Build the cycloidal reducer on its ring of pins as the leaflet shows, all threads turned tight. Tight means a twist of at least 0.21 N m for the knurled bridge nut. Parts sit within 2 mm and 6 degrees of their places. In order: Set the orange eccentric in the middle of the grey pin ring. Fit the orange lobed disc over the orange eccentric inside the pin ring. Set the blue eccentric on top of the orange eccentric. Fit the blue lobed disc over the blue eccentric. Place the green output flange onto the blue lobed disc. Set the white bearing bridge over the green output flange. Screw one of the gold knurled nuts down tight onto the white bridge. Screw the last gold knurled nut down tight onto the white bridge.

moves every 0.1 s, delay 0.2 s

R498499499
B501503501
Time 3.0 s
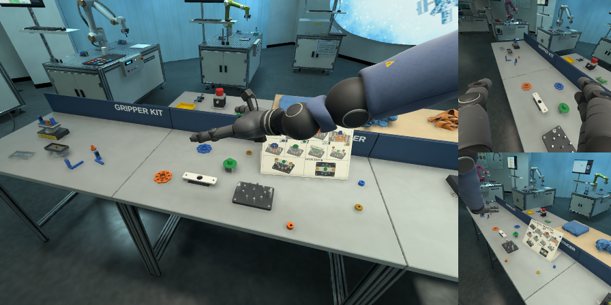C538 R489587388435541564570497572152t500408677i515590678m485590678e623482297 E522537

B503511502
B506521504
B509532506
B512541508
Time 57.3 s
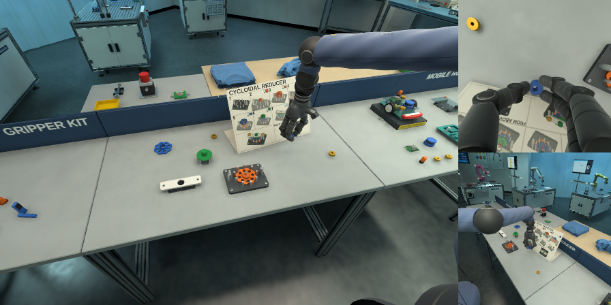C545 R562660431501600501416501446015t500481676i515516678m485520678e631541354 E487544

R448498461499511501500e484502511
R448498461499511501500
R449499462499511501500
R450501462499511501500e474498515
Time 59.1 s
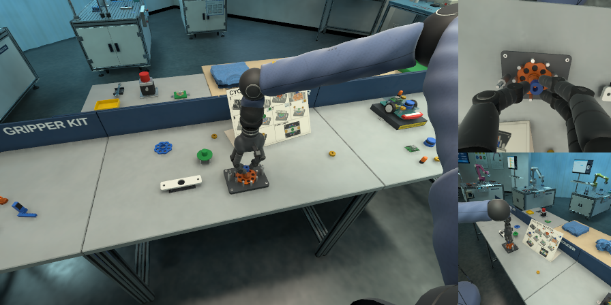C545 R513670395500600499403500477015t500481676i515516678m485520678e608540368 E487544

hold
hold
R500499498501499500500
R500500498501498500500
R500502498500498500500
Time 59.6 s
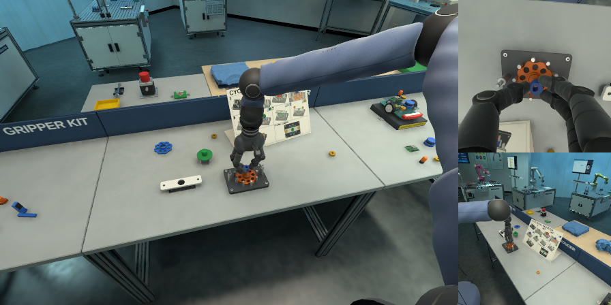C545 R513670395500600499403500477015t500481676i515516678m485520678e608540368 E487544

R499504498
R499504498
R499504499
R499504499
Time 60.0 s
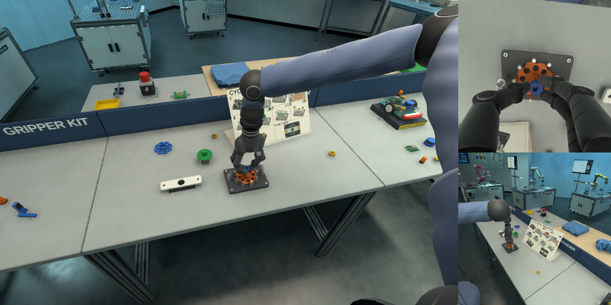C545 R513671395500600500403500475015t500481676i515516678m485520678e608541369 E487544

R499504499
R500504498t500508497m500492497
R500505498
R500505499
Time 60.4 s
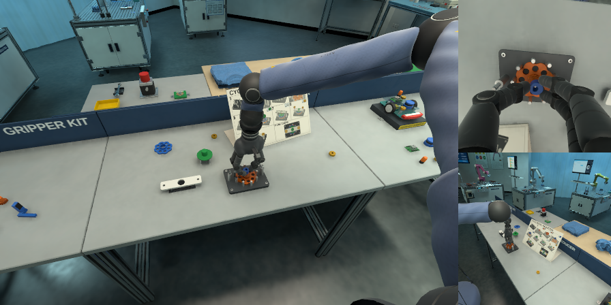C545 R513673395500600500403500475014t500481676i515516678m485520678e607542369 E487544

R500504499
R500504499t500507498i500494498m500493498
R500504499t500508497m500492497
R499504499
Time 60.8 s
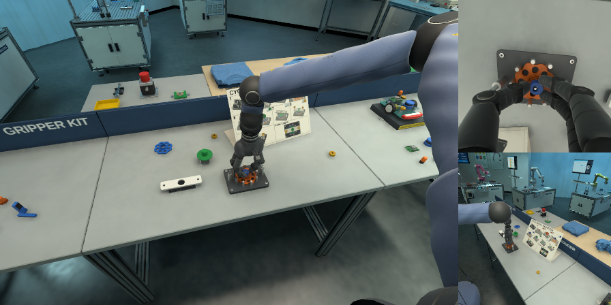C545 R513676395500600500403500475014t500481676i515516678m485520677e607544369 E487544

Ri500493498
hold
R500501499
hold
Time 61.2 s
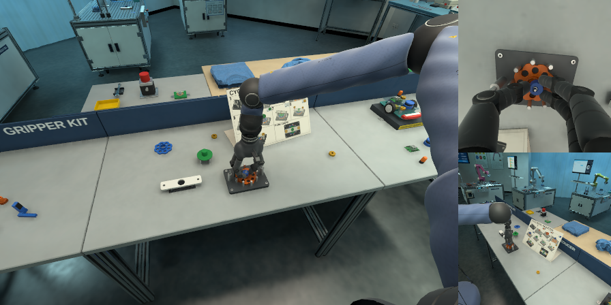C545 R513677395500600500403500475014t500481676i515516677m485520677e607545370 E487544

hold
R499500499t500505499i500496499m500495499
Rt500501500i500499500m500499500
Rt500499500i500501500m500501500
Rt500498500i500503500m500502500
Rt500497500i500504500m500504500
Rt500496500i500504500
R499496498m500503500
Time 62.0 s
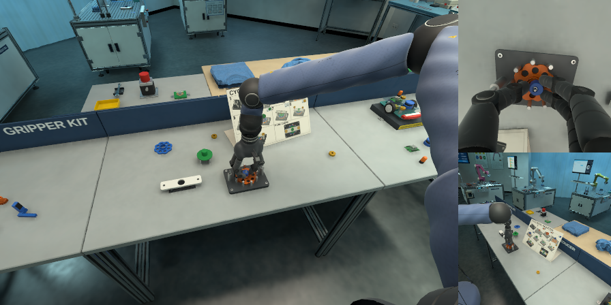C545 R513678395500600500403500475017t500480677i515517678m485522677e607545370 E487544

R499493498t500497500i500504500m500501500
R499488499m500499500
R500481499e502490498
R500473499t500499500m500499501e505483496
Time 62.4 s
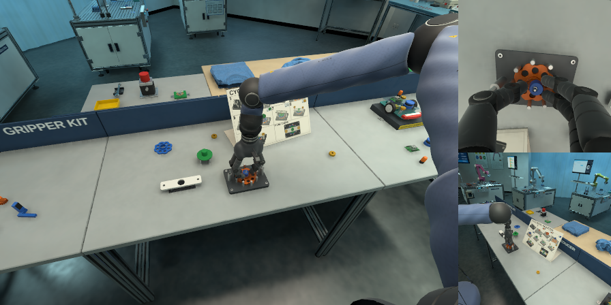C545 R513677395500600500403500475025t500476677i515522678m485525677e607545369 E487544

R499468498i500501500m500500501
R499468498
R499472499
R499483499
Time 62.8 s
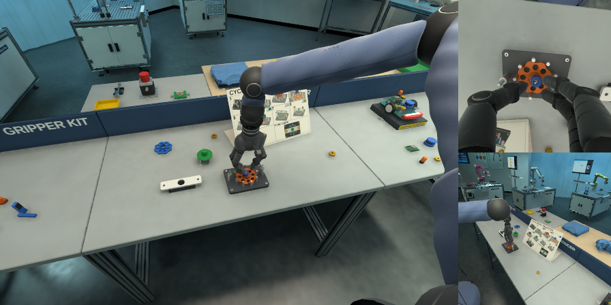C545 R513667395500600500403500475027t500474677i515524678m485524678e608538368 E487544

hold
hold
Rt500499500m500501500
Rt500490503i500510503m500510502
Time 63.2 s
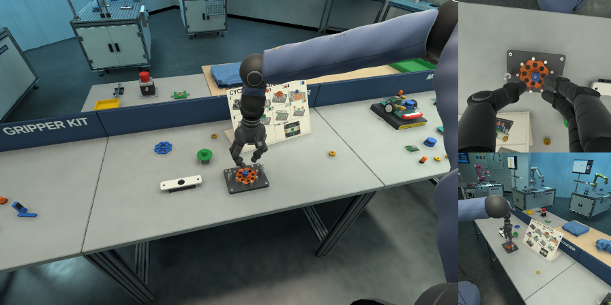C545 R513659395500600500403500475028t500474677i515524678m485524678e609535367 E487544

Rt500470507i500529506m500530506
Rt500451504i500552503m500546503
R499498499t500446497i500553498m500555497
Rt500461493i500536495
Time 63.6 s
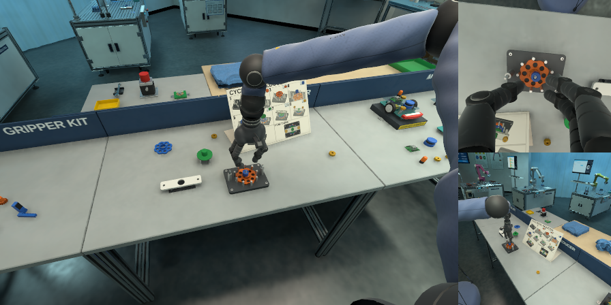C545 R513660395500600500403500475048t500464680i515534681m485534681e609535367 E487544

Rt500481495i500520495m500523495
Rt500492497
Rt500496499
R499497499500499500500t500503500i500497500m500496500
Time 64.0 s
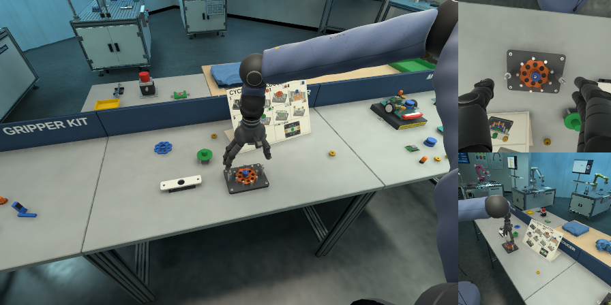C545 R513659395500600500403500475152t500411677i515586679m485588679e609535367 E487544

R496491499501497501500t500512500i500489500m500488500
R492485499502493501500i500489500
R482486500505485502500t500510499i500490499m500490499
R472491501508477503500t500508499i500490499m500490499e492494503
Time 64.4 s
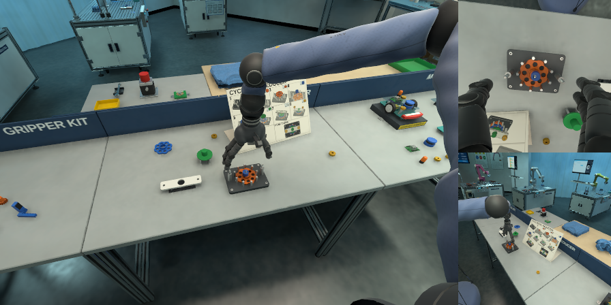C545 R512658395500600500404500473149t500413677i515585679m485585679e609534366 E487544

R463496502510470503500t500507500i500490500m500489500e486495506
R458497503513465503500t500506500i500489500m500488500e483499507
R456499503515463502500t500506500i500488500m500488500e483500507
R456499503516463501500t500507500i500489500m500488500e482501507
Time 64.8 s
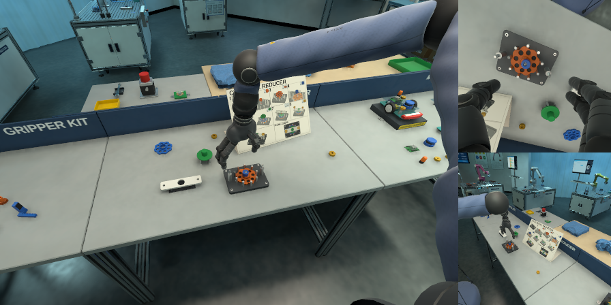C545 R502655396494599509417501444123t500426677i515571678m485571678e605531368 E487544

R455498503517463500500t500508500i500489500m500488500e481501507
R456498503517464498500t500508500i500488500m500488500e479502508
R456500504519465497500t500509500i500488499m500488497e478503508
R457503506520466496500t500509500i500488494m500488492e477504508
